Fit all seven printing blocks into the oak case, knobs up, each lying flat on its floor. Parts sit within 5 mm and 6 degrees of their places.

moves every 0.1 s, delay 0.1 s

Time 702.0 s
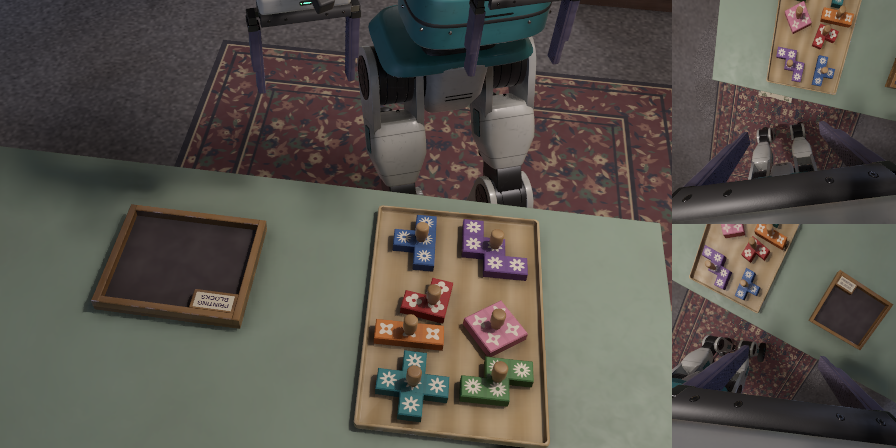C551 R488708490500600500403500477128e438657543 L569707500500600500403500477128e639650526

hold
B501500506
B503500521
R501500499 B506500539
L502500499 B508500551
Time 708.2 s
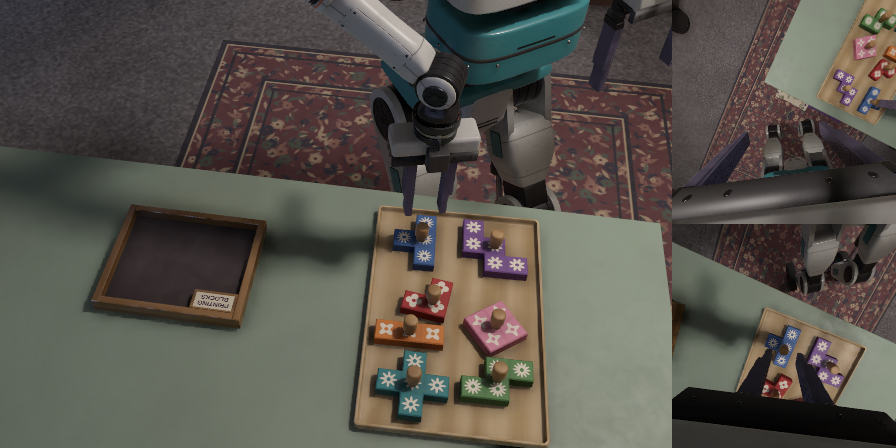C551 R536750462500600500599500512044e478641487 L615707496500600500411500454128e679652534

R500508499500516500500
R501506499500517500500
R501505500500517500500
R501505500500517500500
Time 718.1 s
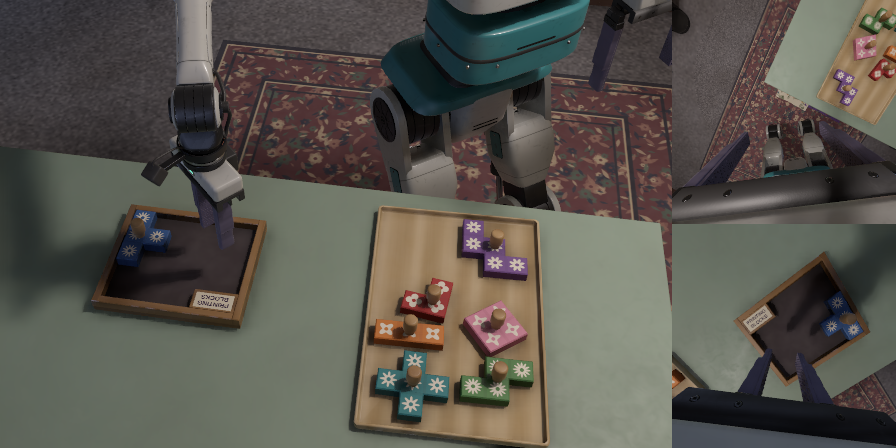C551 R456752449499600500439499579044e451663521 L615707496500600500411500454128e679652534

R551501485500502500500
R551501485500502500500
R551501485
R551501485500502499500
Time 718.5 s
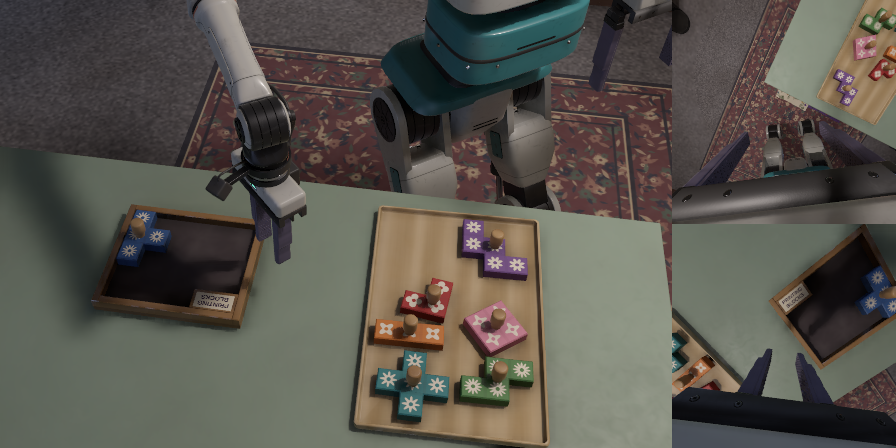C551 R479753442499600500441499581044e452667512 L615707496500600500411500454128e679652534

R551501485
R551501485500502500500
R551501485499502500500
R551500485499502500500
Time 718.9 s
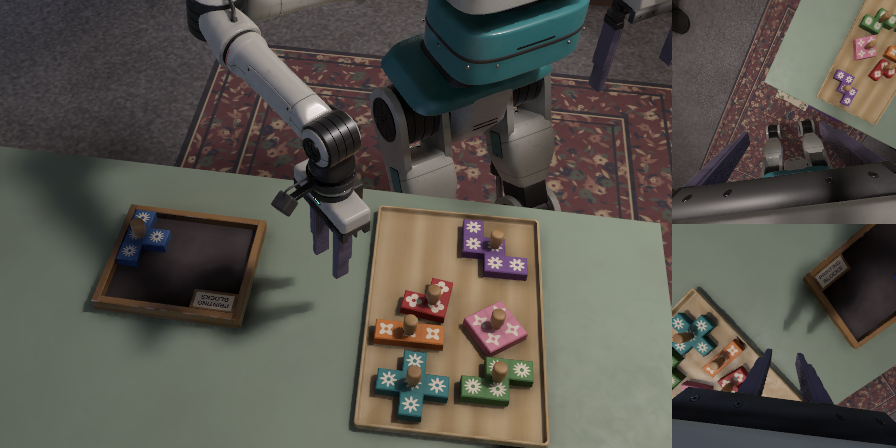C551 R502753436499600500443499582044e456679498 L615707496500600500411500454128e679652534

R550500485500502500500e525529464
R550501485500502499500e531527464
R551501485e534524466
R551502485500502500500
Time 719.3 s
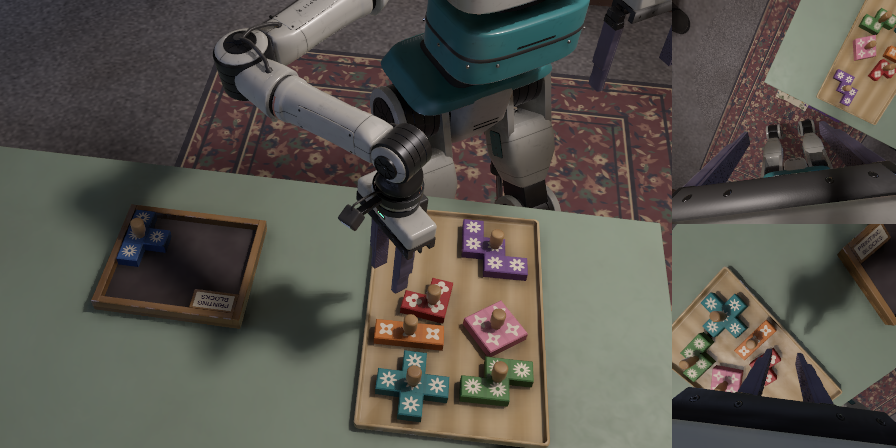C551 R525753430500600500446500584044e467692482 L615707496500600500411500454128e679651534

R551500484
R551501485499502500500
R549501486
R547501487499501500500
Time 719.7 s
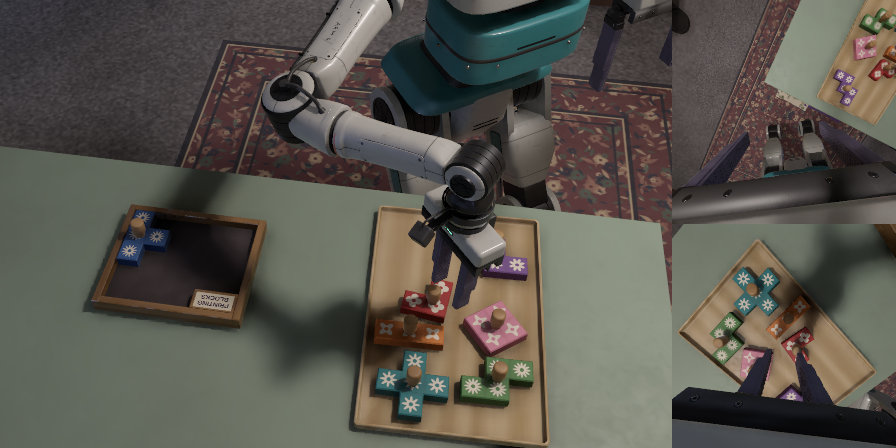C551 R547753424499600500448499586044e486701468 L615707496500600500411500454128e679652534

R540500488
R530500491
R519502494
R508504498
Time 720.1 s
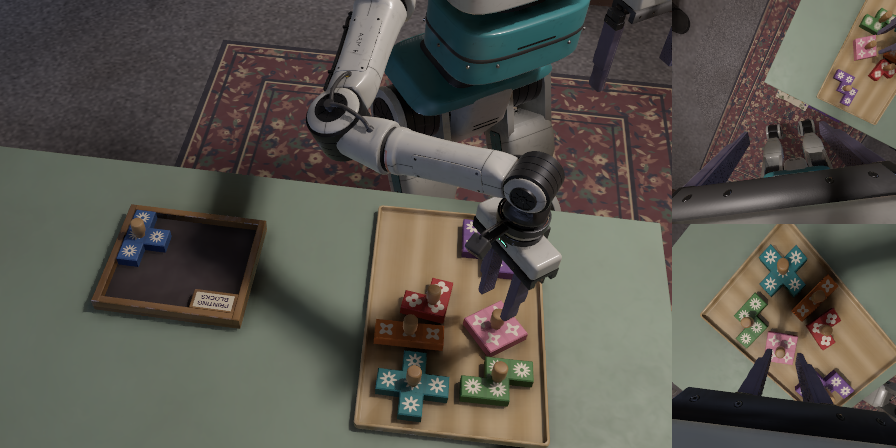C551 R563754419499600500449499586044e502702461 L615707496500600500411500454128e679652534

R501504500
R499502500
hold
hold
R498507499500501499500
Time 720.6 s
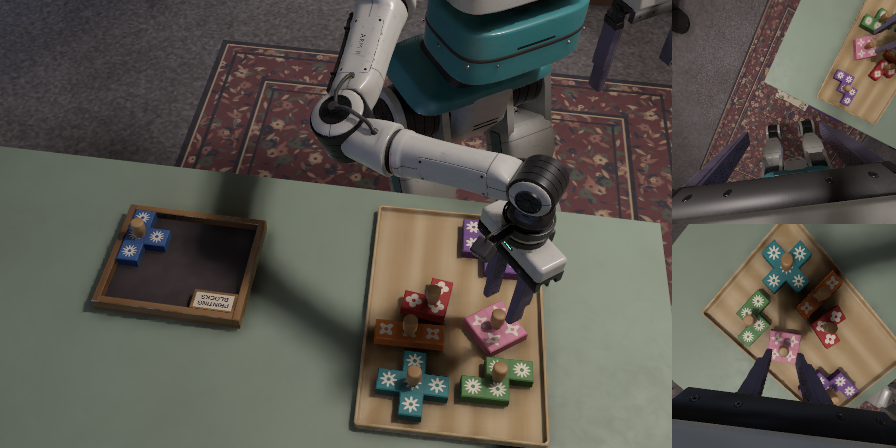C551 R564755419499600500449500586044e504703461 L615707496500600500411500454128e679652534

R497514499
R497519499
R499521499
R500518500
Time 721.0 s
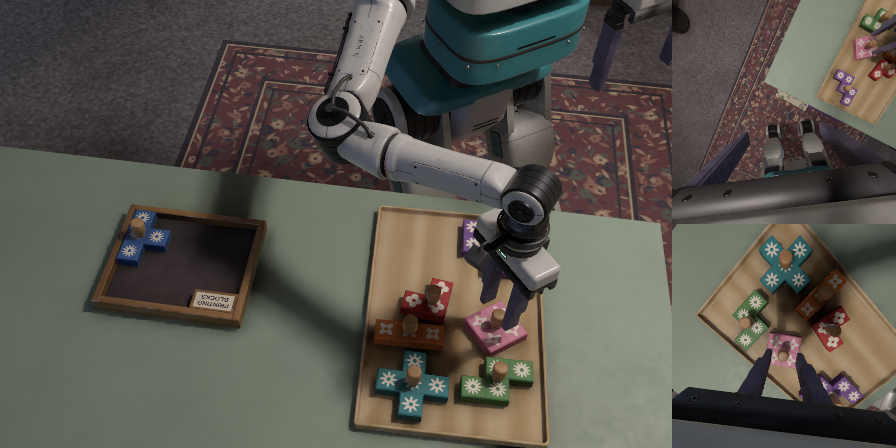C551 R563760419500600500450500586044e503705462 L615707496500600500411500454128e679652534

R500513500
hold
R500502500
hold
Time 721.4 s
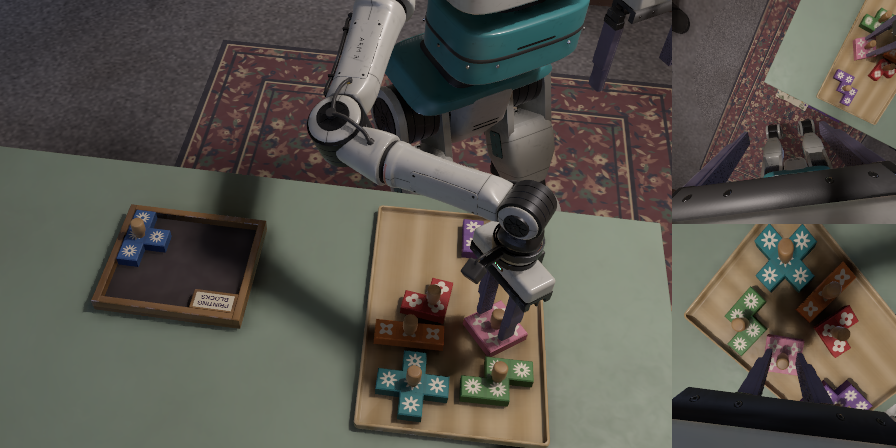C551 R563766419500600500450500586044e502707463 L615707496500600500411500454128e679652534

hold
R500500500501500500460
R500500500501500500460
R500499500500500500460
hold
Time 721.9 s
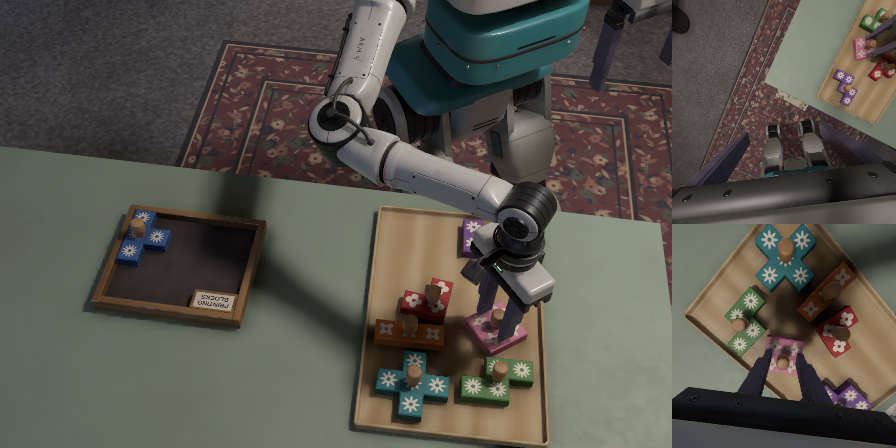C551 R563766418500600501450500586044e503707463 L615707496500600500411500454128e679652534

R500500500500500500469
hold
R500494500
R500484500
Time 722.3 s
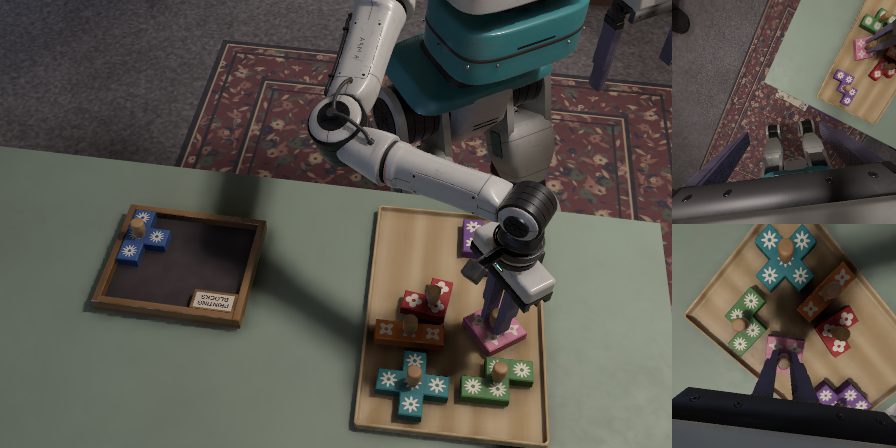C551 R563766419500600500450500586021e503707463 L615707496500600500411500454128e679652534

R498471500
R494460501
R482461502500501500500e484478500
R465473505500503500500e470480507
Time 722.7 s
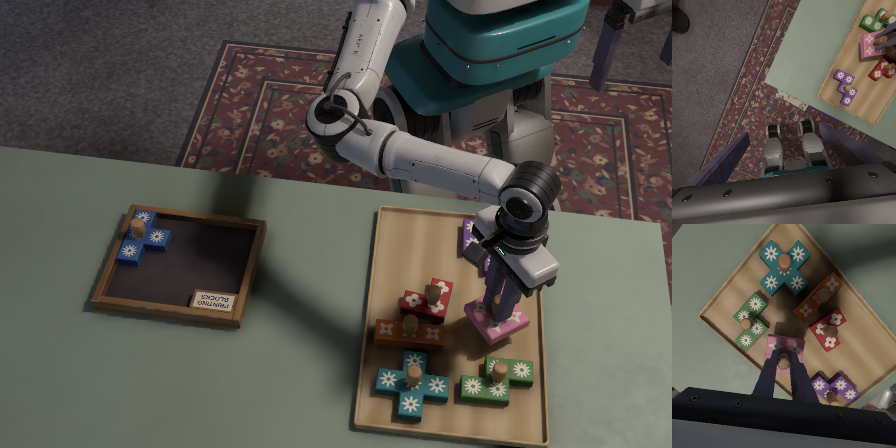C551 R562754419500600500450500586021e502702461 L615707496500600500411500454128e679652534

R452485507501505500500
R448493508501507500500
R447498508501508500500
R447499508500507500500
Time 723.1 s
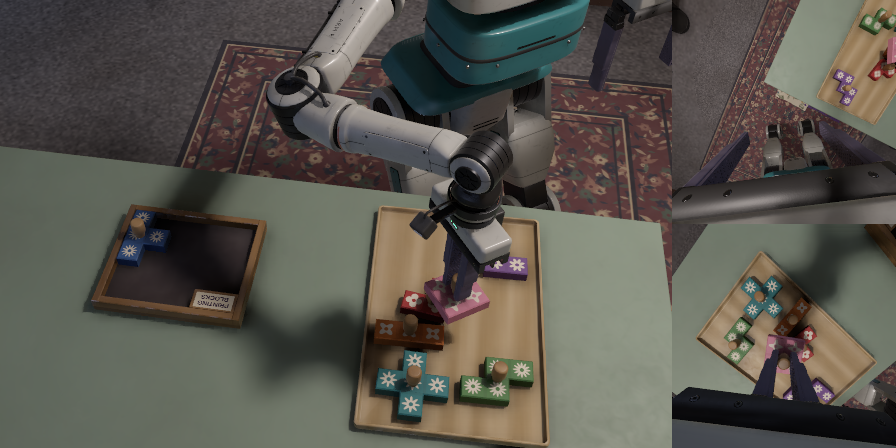C551 R543746421500600500456500590021e486696467 L615707496500600500411500454128e679652534

R447498507500507500500
R447498507501507500500
R448498508501507500500
R447498508500507501500
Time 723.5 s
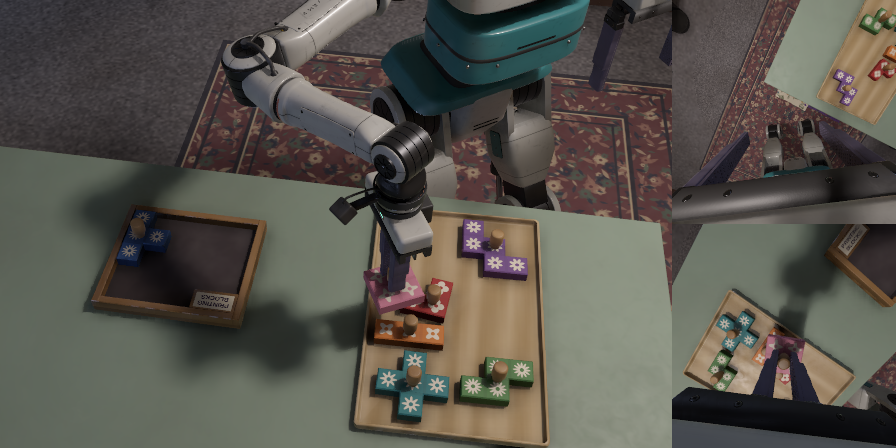C551 R519745424501600500466500594021e469691479 L615707496500600500411500454128e679652534

R447498507500508501500
R447498507500508501500
R447499508500507500500
R447498508500507500500
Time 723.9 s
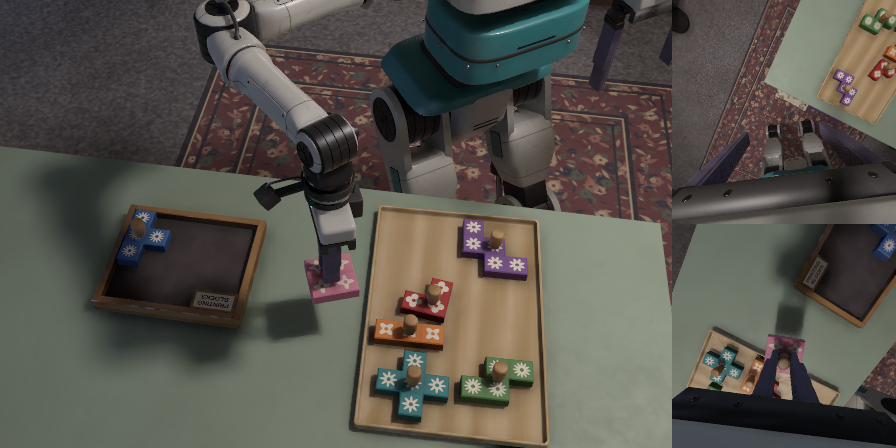C551 R496745427500600500477500597021e459683492 L615707496500600500411500454128e679652534

R447498507500507501500
R447498507500507501500
R447498508500507500500
R447498508500507500500
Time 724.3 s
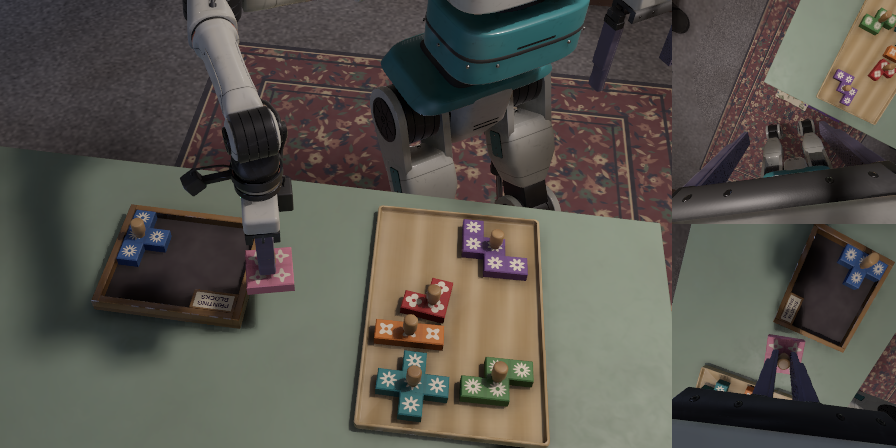C551 R472744430500600500488500599021e454676503 L615707496500600500411500454128e679652534

R447498507500508501500
R448499507500508501500
R448498508500507501500
R447498508500507501500
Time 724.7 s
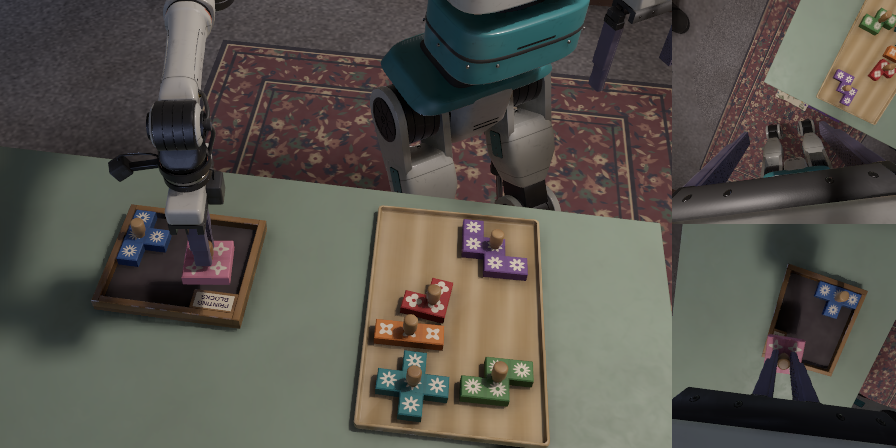C551 R449744433501600500500500600021e452672508 L615707496500600500411500454128e679652534

R448499507500507500500
R450500507500506501500
R458503506500504501500
R470507504500502501500
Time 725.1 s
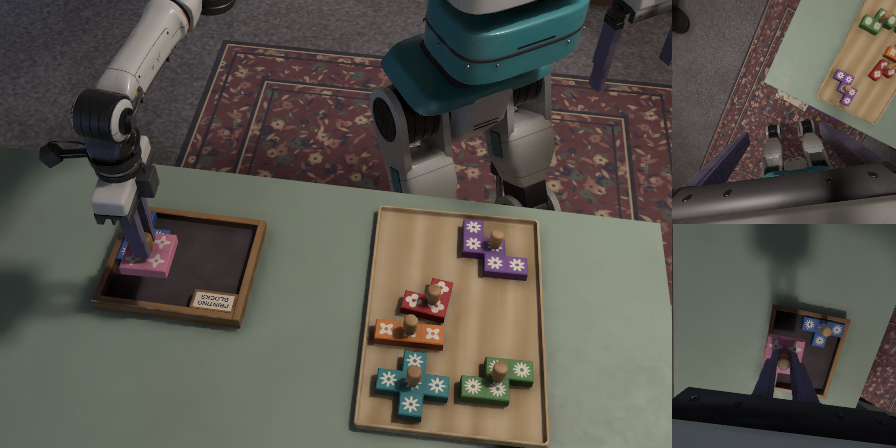C551 R426743436501600500510500600021e453673506 L615707496500600500411500454128e679652534

R482510502
R493510500
R499508500
R500506500
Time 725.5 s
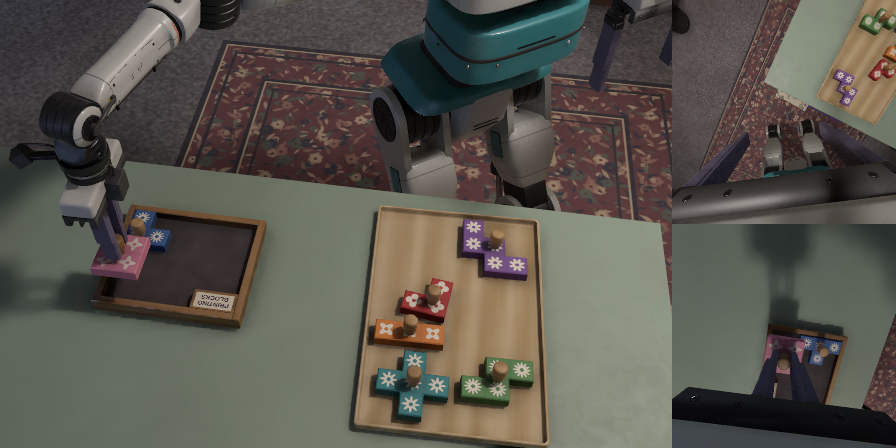C551 R417747437501600500512500599021e454676502 L615707496500600500411500454128e679652534

R500503500
hold
hold
hold
R501510500500501500500
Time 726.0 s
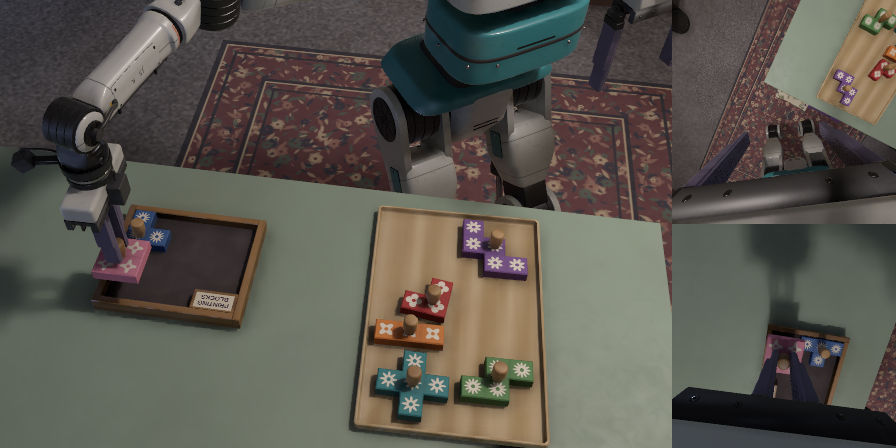C551 R417749437500600500512500599021e454676502 L615707496500600500411500454128e679652534

R501519501
R501523501
R500522500
R500519500
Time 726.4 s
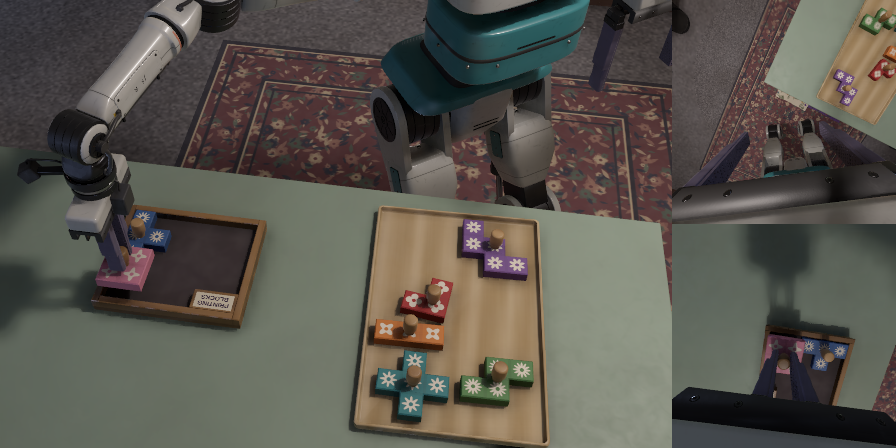C551 R417756437500600500513500599021e454677501 L615707496500600500411500454128e679652534

R499514501
R500512500
R500510500
R500506500
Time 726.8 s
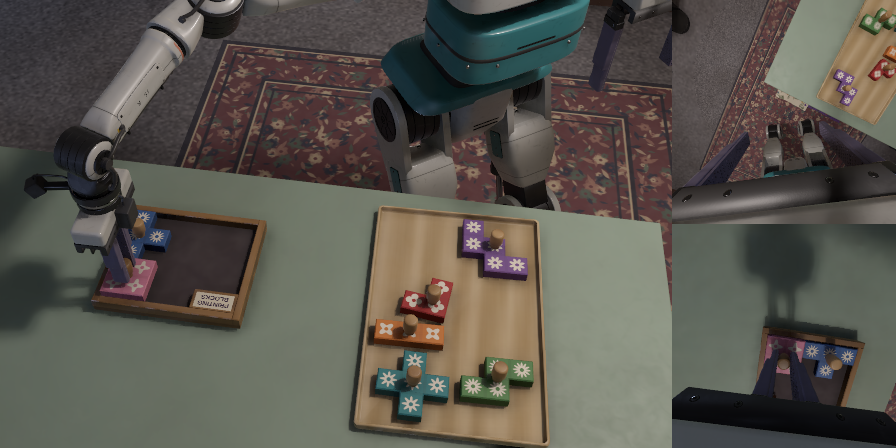C551 R417763437501600500512500599021e455679500 L615707496500600500411500454128e679652534

hold
hold
R500501500500500500524
hold
hold
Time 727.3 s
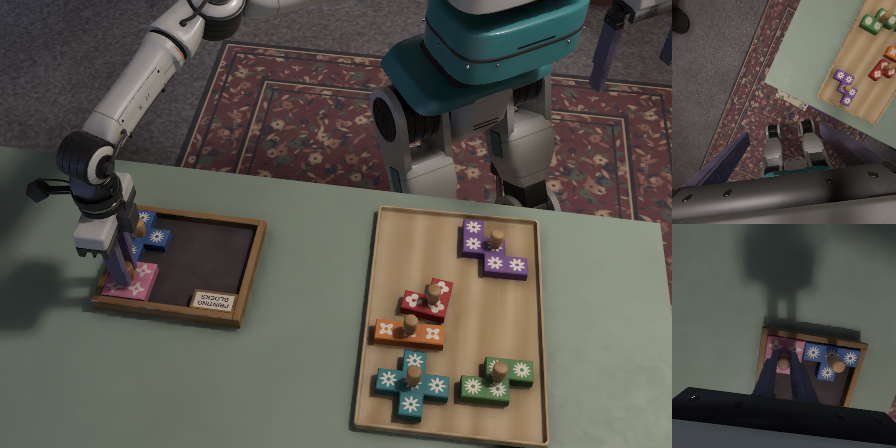C551 R417764437500600500512500599021e455679499 L615707496500600500411500454128e679652534

hold
hold
hold
R500494500
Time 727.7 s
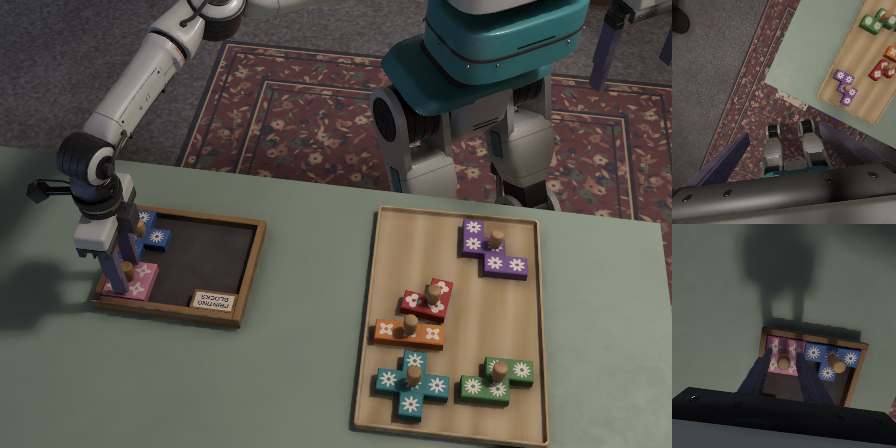C551 R417765437500600500512500599045e455679499 L615707496500600500411500454128e679652534

R500484500
R507475498
R520472495e496490514
R534478493e495492515
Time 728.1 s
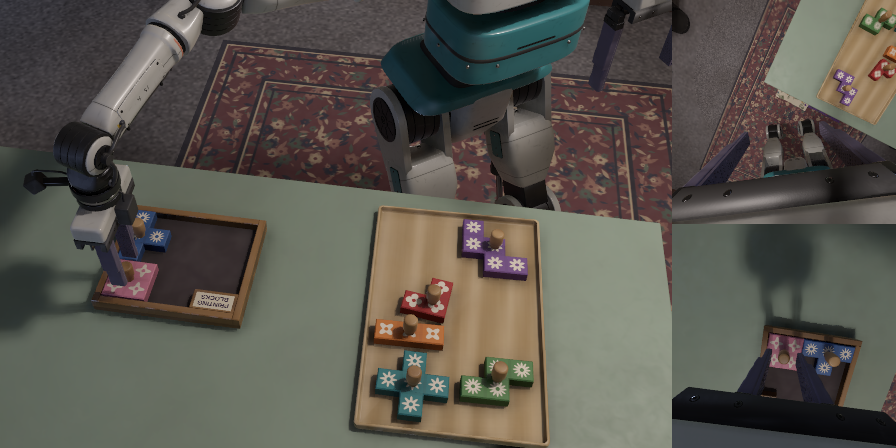C551 R418758437500600500512500599045e454677501 L615707496500600500411500454128e679652534

R544489491e497493511
R550498490
R551501490 L500500500
R552501489
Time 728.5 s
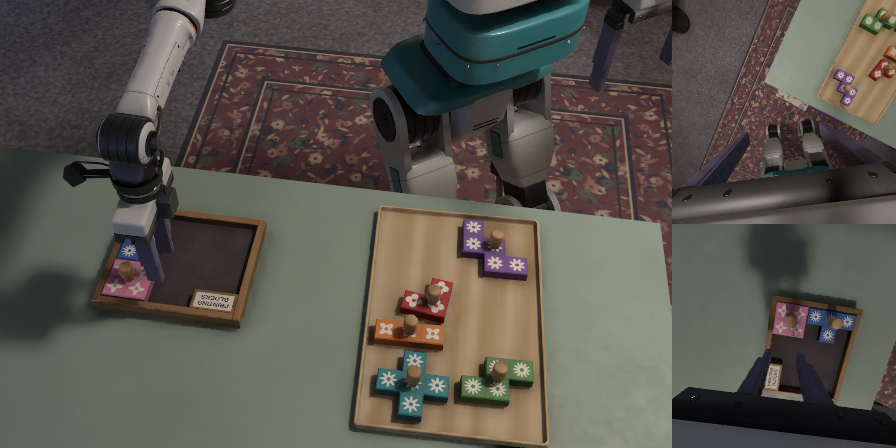C551 R436752433500600500512500599045e453674506 L615707496500600500411500454128e679652534

R552501489
R552502490
R551501490
R551501489
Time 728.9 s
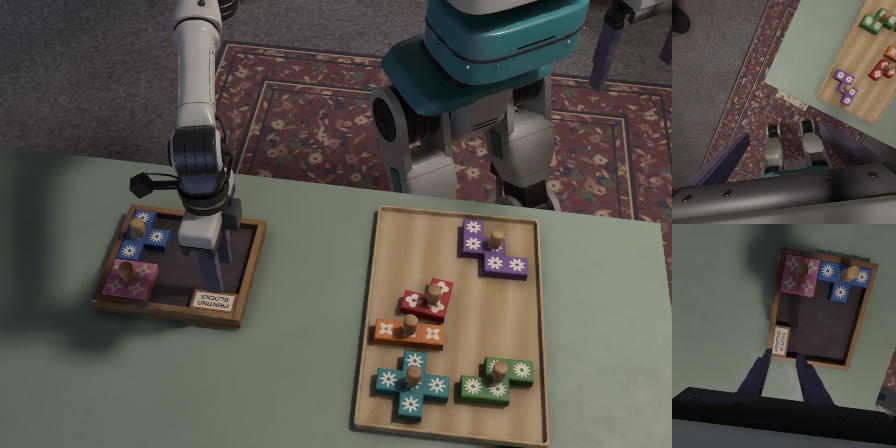C551 R459753429500600500513500599045e453675503 L615707496500600500411500454128e679652534

R551501489500500500500
R552501489
R552501489
R551501489
